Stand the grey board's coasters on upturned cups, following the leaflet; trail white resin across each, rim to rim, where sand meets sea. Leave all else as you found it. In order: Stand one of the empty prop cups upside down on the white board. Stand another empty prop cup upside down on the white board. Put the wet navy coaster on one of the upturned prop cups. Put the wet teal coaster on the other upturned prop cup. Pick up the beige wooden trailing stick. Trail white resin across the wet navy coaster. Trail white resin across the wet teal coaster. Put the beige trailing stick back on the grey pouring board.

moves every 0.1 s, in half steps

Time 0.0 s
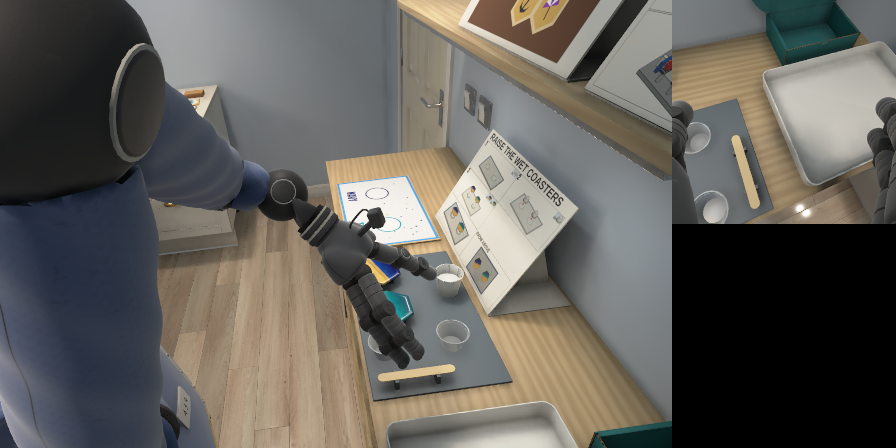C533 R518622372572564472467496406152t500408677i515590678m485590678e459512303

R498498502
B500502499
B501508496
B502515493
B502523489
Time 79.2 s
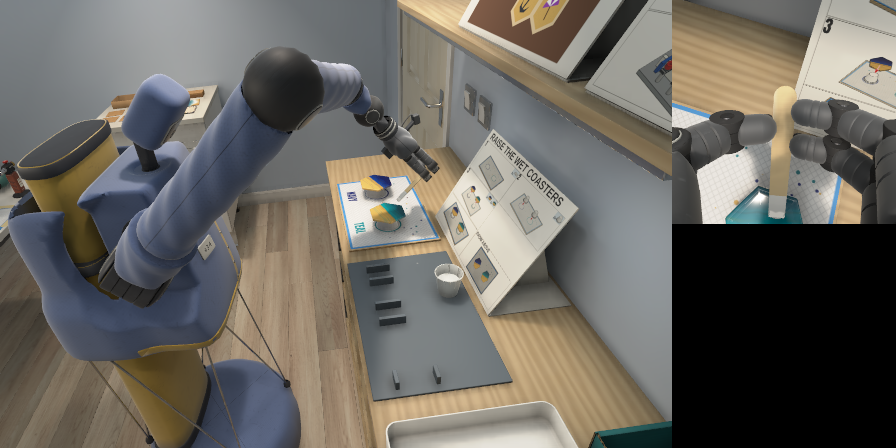C533 R550646531560578520534498406010t500482659i515515660m485516660e474547416

R473504609498494508500
R474504607498494508500
R472504606498492508500e513506586
R472504606498492508500e508508588
R472504605499492506500e509512586
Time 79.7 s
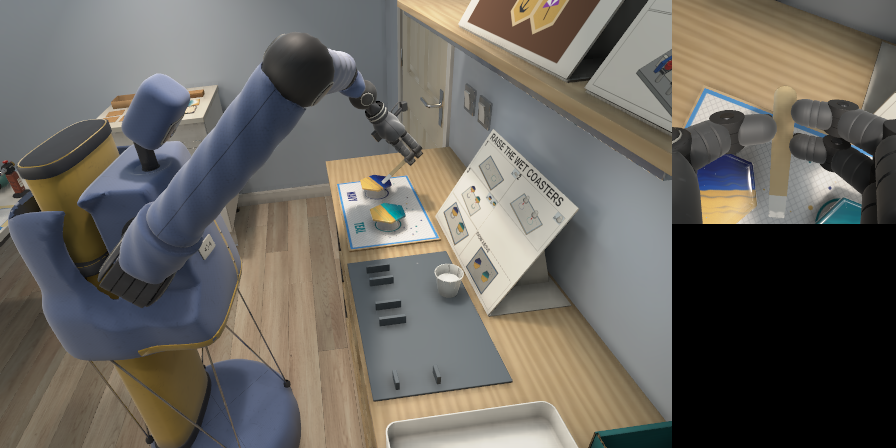C533 R543648560552583522540499408010t500482659i515515660m485516660e477548442

R473510590501494506500e509516575
R474518574501496504500e509516563
R482518547e509516543
R488514526
R492506511
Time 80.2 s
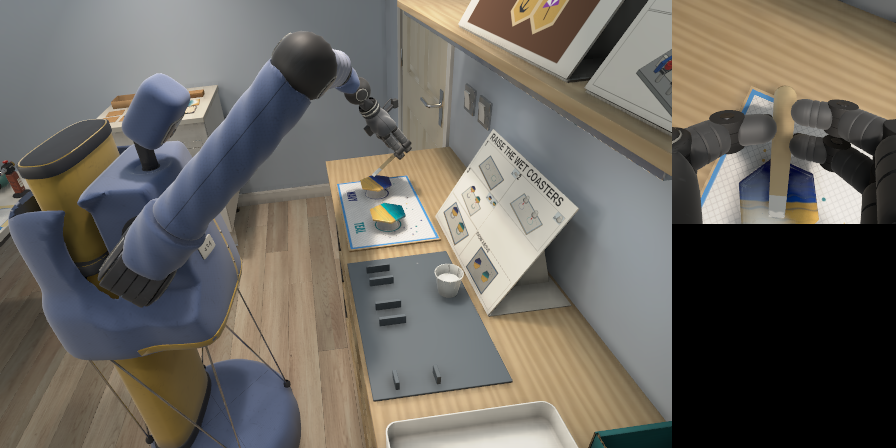C533 R537653581548585523543500410010t500482659i515515660m485516660e479551458

hold
hold
hold
hold
hold
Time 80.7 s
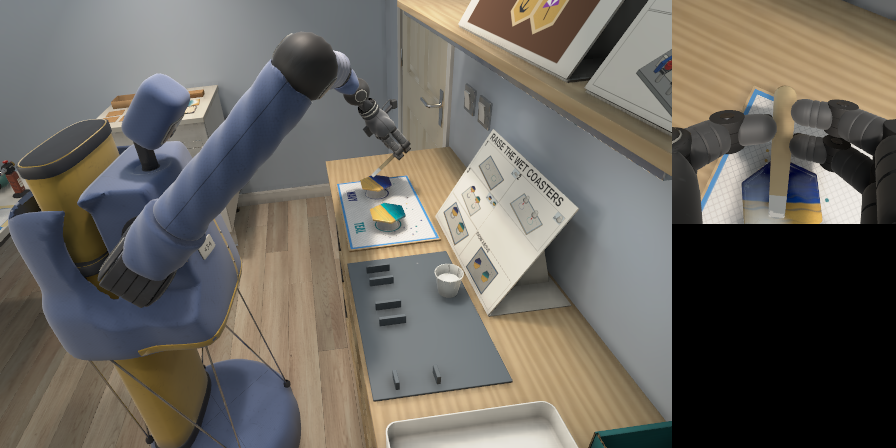C533 R536653581548585523543500410010t500482659i515515660m485516660e479551458

hold
hold
hold
hold
hold
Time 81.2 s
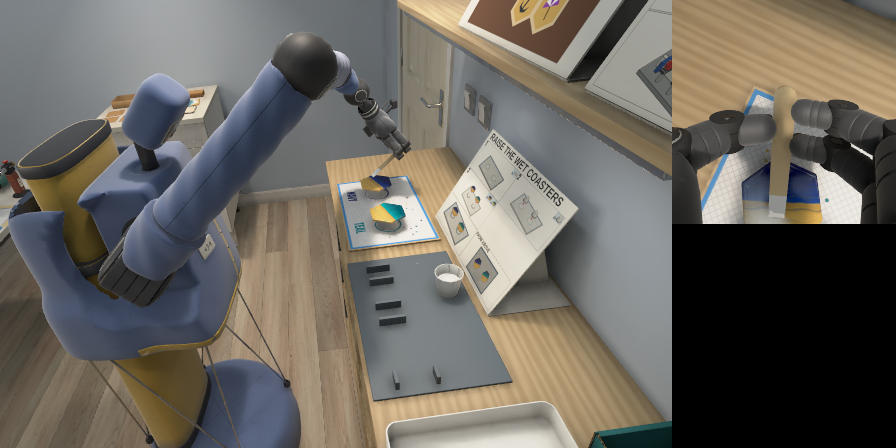C533 R536653581548585523543500410010t500482659i515515660m485516660e479551458

hold
R502506502
R505516503
R507520504
R507518504
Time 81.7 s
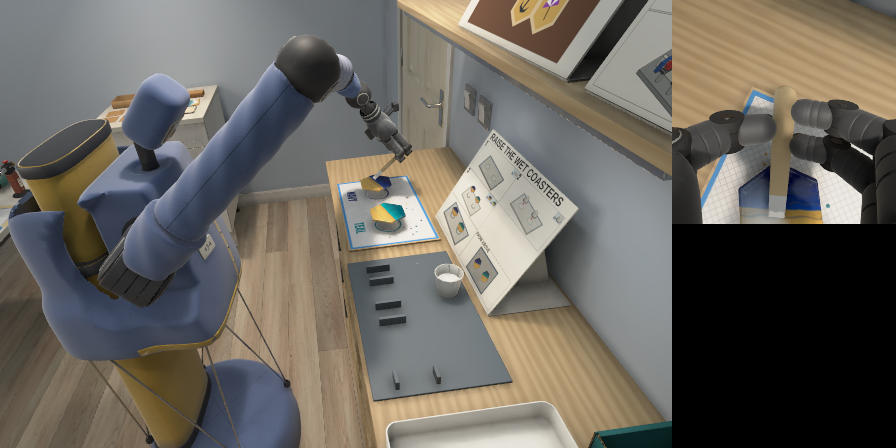C533 R538656581548585523543500410010t500482659i515515660m485516660e480553458

R501512504
R496506507
R492502511
R491500514
R490498518
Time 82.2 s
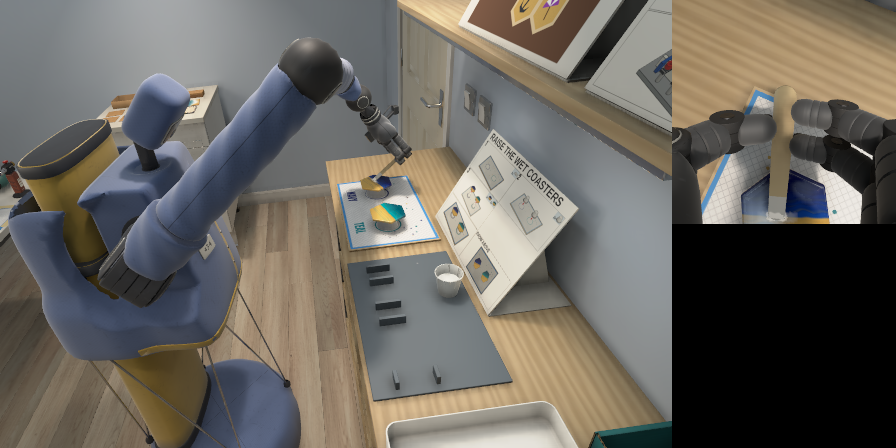C533 R537659583548585523543500410010t500482659i515515660m485516660e481554461

R490498518
R490498518
R490500516
R490500516
R490498516
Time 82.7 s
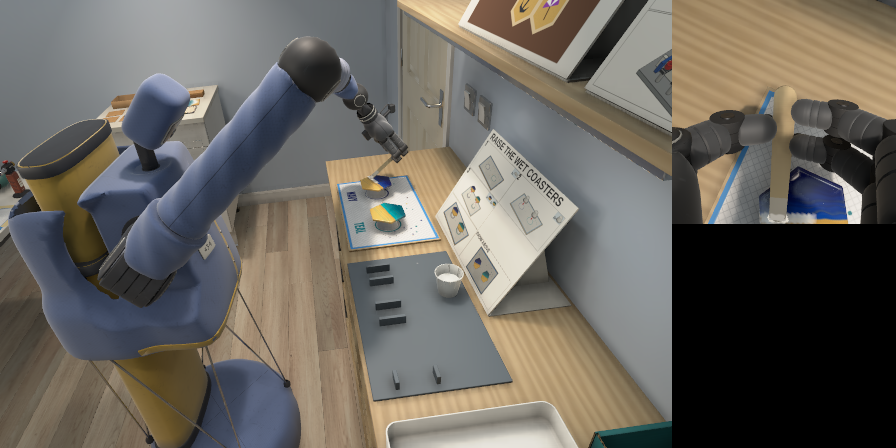C533 R535659588548585523543500410010t500483659i515515660m485516660e480554465

R490498518
R490498518
R490498516
R490498516
R490498518
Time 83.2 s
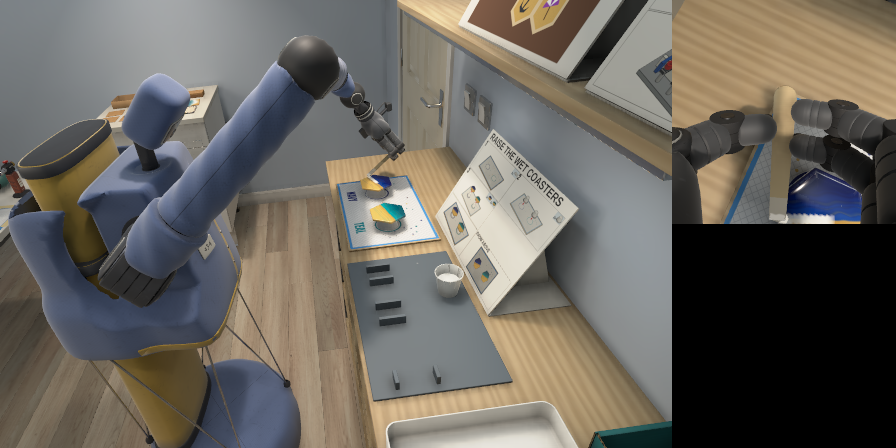C533 R533659593548585523543500410010t500483659i515515660m485516660e479555469

R490496516
R494486511
R495474503
R502462482500502500500
R511456457500502498500
